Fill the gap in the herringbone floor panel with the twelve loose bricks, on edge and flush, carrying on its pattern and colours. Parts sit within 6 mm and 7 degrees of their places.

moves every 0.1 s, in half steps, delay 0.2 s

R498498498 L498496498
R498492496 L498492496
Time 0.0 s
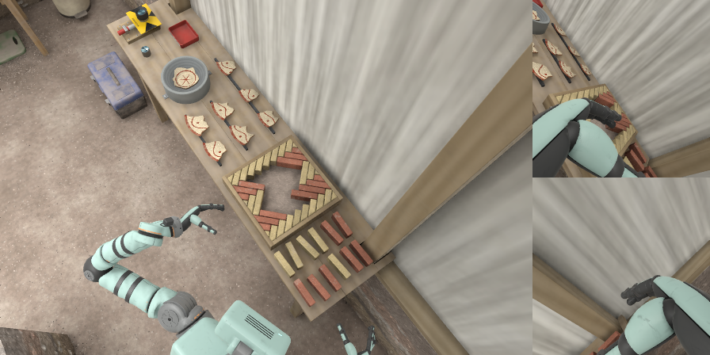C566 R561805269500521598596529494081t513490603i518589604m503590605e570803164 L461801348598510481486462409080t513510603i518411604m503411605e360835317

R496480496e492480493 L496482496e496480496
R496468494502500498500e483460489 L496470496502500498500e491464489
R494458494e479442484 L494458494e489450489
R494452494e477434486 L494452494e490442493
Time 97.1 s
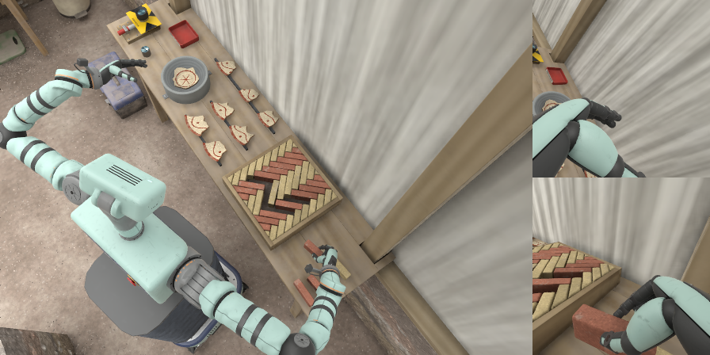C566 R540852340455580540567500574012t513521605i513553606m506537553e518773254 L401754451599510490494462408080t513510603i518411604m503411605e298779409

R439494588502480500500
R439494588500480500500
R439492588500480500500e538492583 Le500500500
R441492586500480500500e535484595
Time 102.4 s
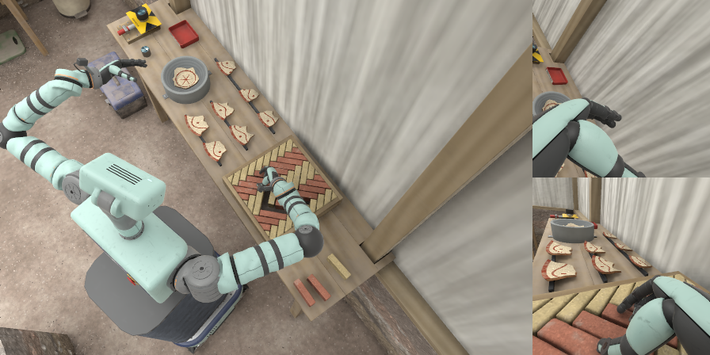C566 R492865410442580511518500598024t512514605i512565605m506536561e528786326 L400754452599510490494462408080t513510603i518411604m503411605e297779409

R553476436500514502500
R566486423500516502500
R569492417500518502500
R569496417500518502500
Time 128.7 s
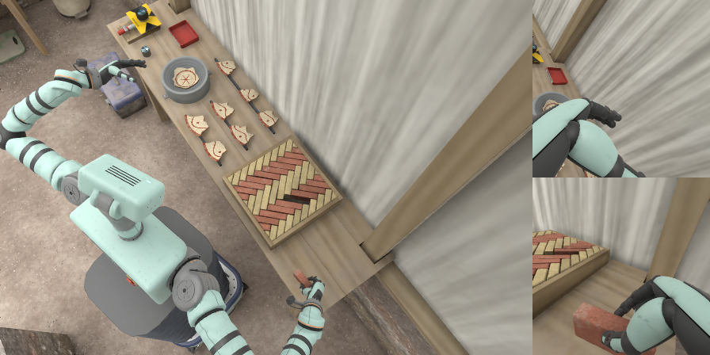C566 R532853311463582544577500564011t513523604i513555605m505536555e497774231 L400754451599510490494462408080t513510603i518411604m503411605e298779409

R497496568500482500500e550494554
R496496554502486500500e542498551
R498494552500486500500e535506541
R500494556500486498500e530522532
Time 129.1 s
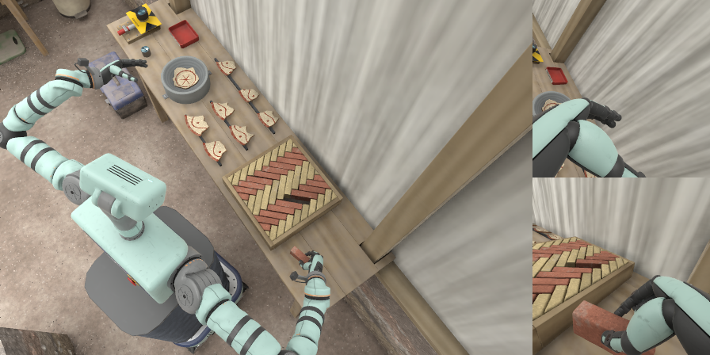C566 R531853330455582537565501576011t513523604i513555605m505537553e511773244 L401754452599510490494462408080t513510603i518411604m503411605e298779409

R497494564500484498500
R497494570500482500500
R498494582500480500500
R495494596500476500500
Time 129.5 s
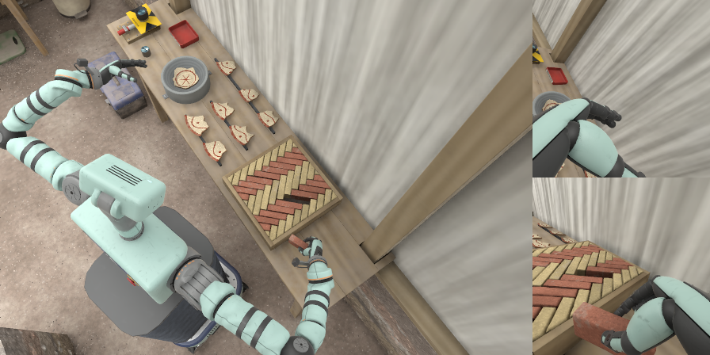C566 R531852345451582531554500584011t513523604i513555605m505537553e520780255 L401754451599510490494462408080t513510603i518411604m503411605e298779409

R494494604502474498500
R494494604502474498500
R494492602500474498500
R492494600500476498500
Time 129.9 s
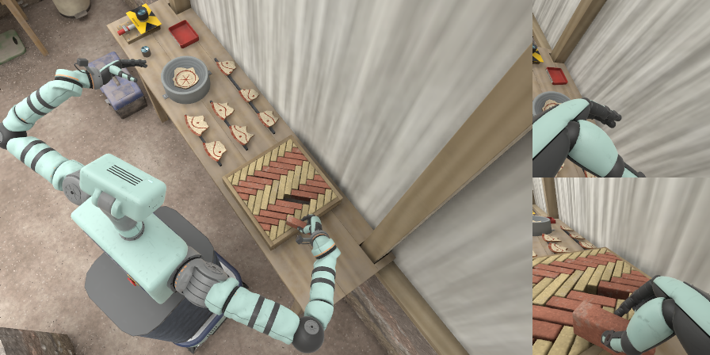C566 R530853363446581523540501592011t513523604i513555605m505537553e526790266 L401754451599510490494462408080t513510603i518411604m503411605e298779409

R493504588502480498500
R495512570502484498500
R497508542500490500500
hold
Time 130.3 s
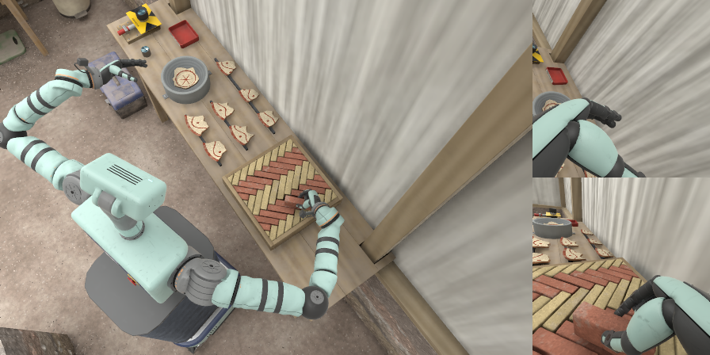C566 R529853384443581512522501597011t513523604i513555605m505537553e531800288 L401754452599510490494462408080t513510603i518411604m503411605e298779409

hold
R498496496502502498500
hold
hold
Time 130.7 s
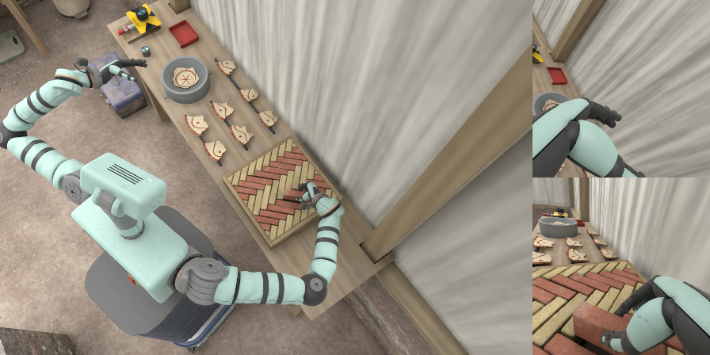C566 R528855390443581509518501598011t513523604i513555605m505537553e531802294 L401754452599510490494462408080t513510603i518411604m503411605e297779409

R500500498
R498504496500500498500
R498510496
R498514498
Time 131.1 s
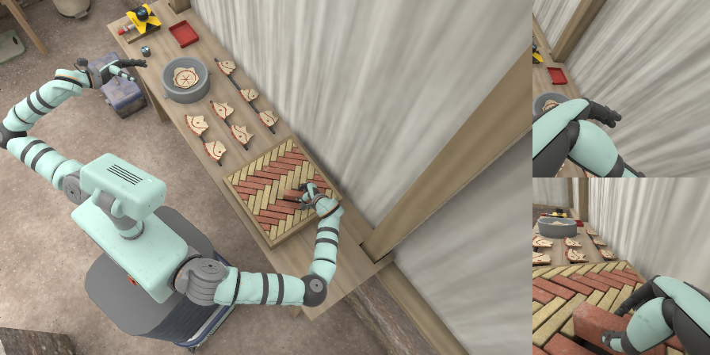C566 R528856390443582510518500598011t513523604i513555605m505537553e530802294 L401754452599510490494462408080t513510603i518411604m503411605e298779409

R500518498
R500518498
R500518498
R500516498
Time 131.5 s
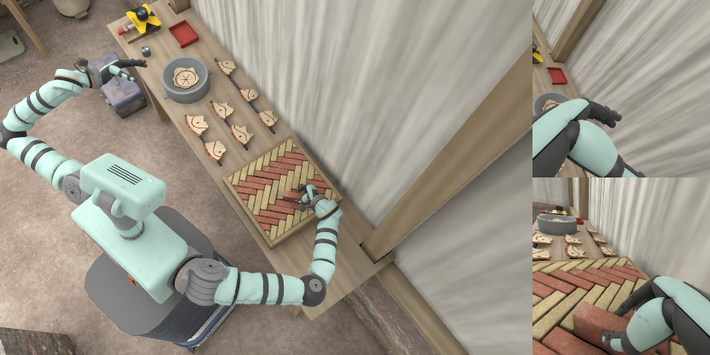C566 R528860389444582510518500598011t513523604i513555605m505537553e530805295 L401754451599510490494462408080t513510603i518411604m503411605e298779409

R498514498
R498512498
hold
hold
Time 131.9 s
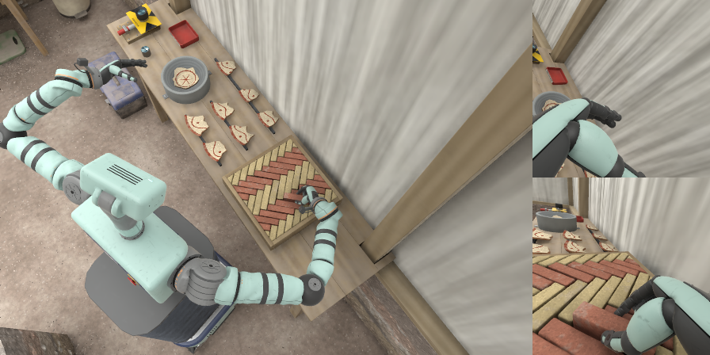C566 R528864389444582510518500598011t513523604i513555605m505537553e529807295 L401754452599510490494462408080t513510603i518411604m503411605e298779409

hold
Rt500504499i500496499
Rt499500500i500499500
Rt500499500i500501500
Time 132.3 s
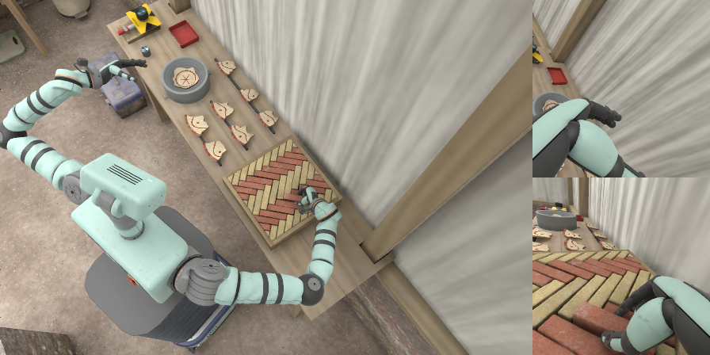C566 R528865389444582510518500598011t513523604i513555605m505537553e529807295 L401754452599510490494462408080t513510603i518411604m503411605e298779409

Rt500498500i500502500
R498498498t501498500i500502500
Rt500494500i500507500m500499503
R500498498t500489500i500512500m500499506
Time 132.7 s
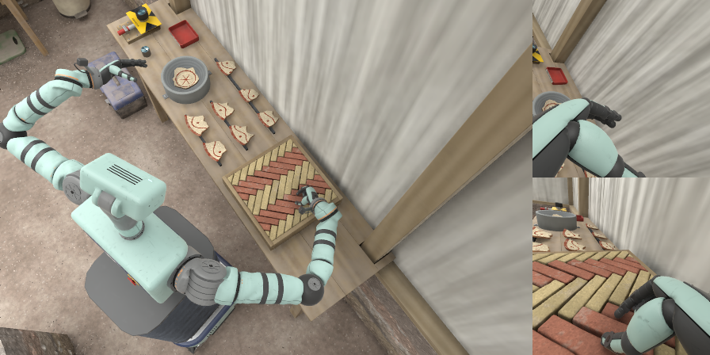C566 R528865389444582510518500598013t512521604i513556605m505537553e529807295 L401754452599510490494462408080t513510603i518411604m503411605e298779409

Rt500490500m500499506
Rm500500505
Rm500500504
hold
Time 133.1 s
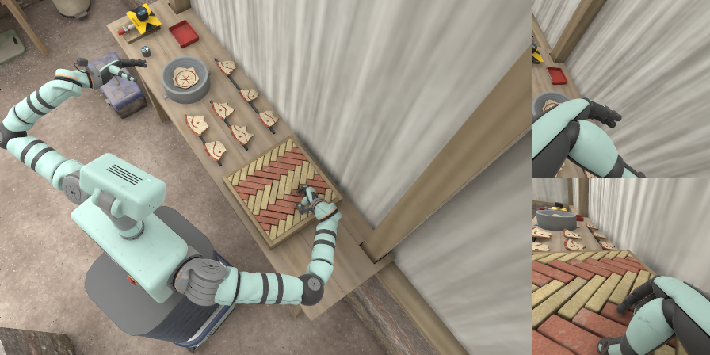C566 R528865389444582510518500598027t512513604i512567606m505536558e529807296 L401754452599510490494462408080t513510603i518411604m503411605e298779409

hold
R498482498
R498456496m500500501
R496434480
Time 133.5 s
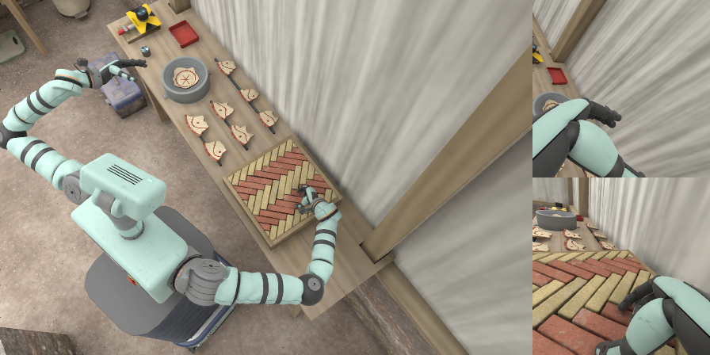C566 R528864389444582510518500598031t512510604i512569605m505536562e529807295 L401754452599510490494462408080t513510603i518411604m503411605e298779409

R489422455
R485418435
R482426420
R482436418
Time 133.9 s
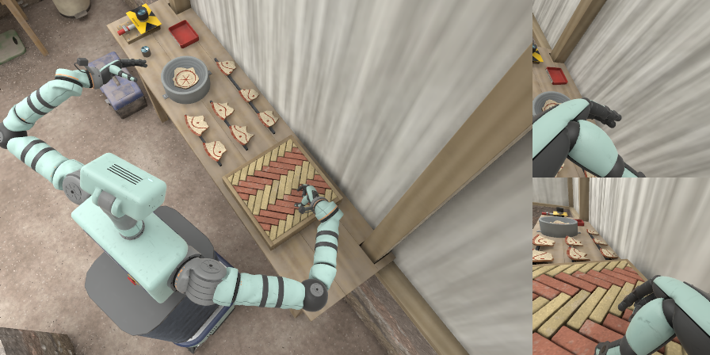C566 R527850383444582511519500598031t512509604i512569605m505536562e531796284 L401754452599510490494462408080t513510603i518411604m503411605e297779409

R484446429500498502500
R488462451
R494482477
R498494494
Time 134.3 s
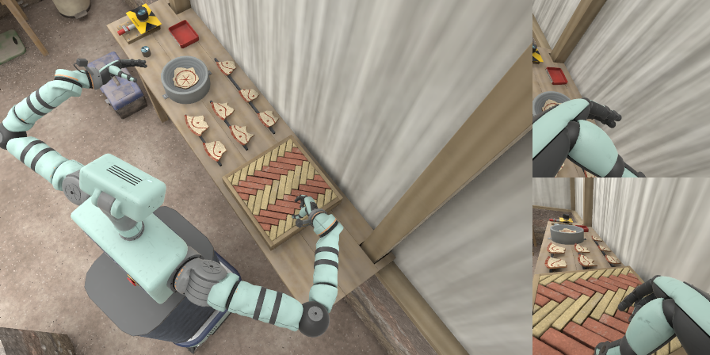C566 R523838367444582511519500598031t512509604i512569605m505536562e528784270 L401754451599510490494462408080t513510603i518411604m503411605e298779409

hold
hold
hold
hold
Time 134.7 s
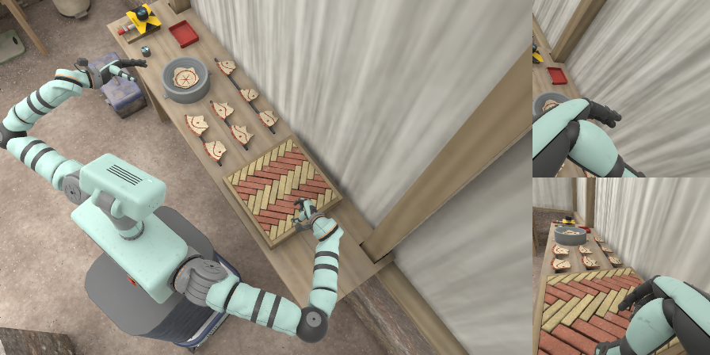C566 R523837366444582510518500598031t512509604i512569605m505536562e528784270 L401754452599510490494462408080t513510603i518411604m503411605e298779409

hold
hold
hold
hold
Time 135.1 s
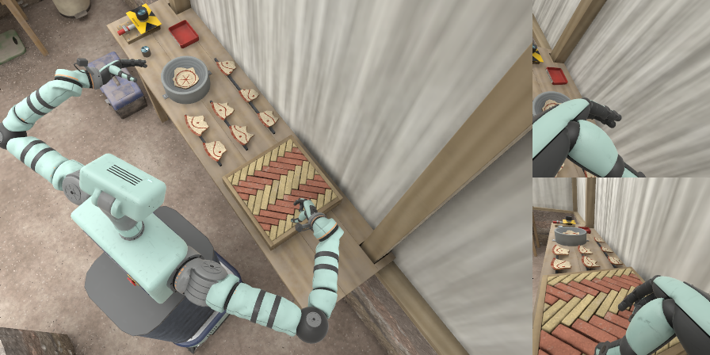C566 R523836366444582510518500598031t512509604i512569605m505536562e528784270 L401754451599510490494462408080t513510603i518411604m503411605e298779409

hold
hold
hold
hold
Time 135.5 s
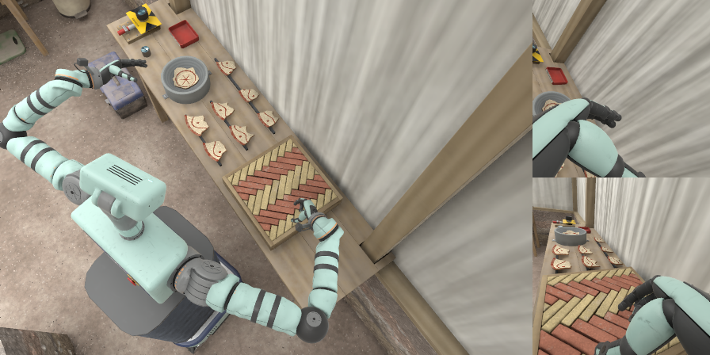C566 R523837366444582510518500598031t512509604i512569605m505536562e528784270 L401754451599510490494462408080t513510603i518411604m503411605e298779409

hold
hold
hold
hold
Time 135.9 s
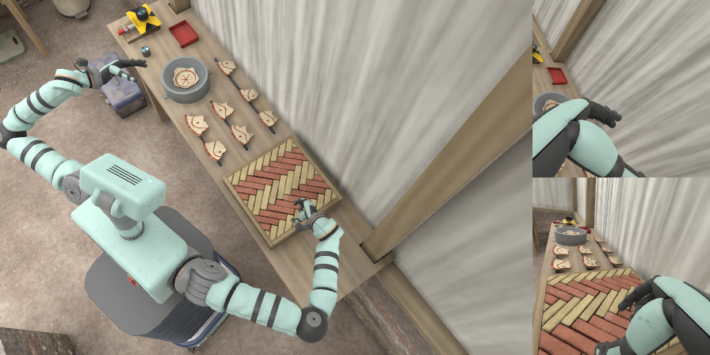C566 R523836366444582510518500598031t512509604i512569605m505536562e528784270 L401754451599510490494462408080t513510603i518411604m503411605e298779409

done
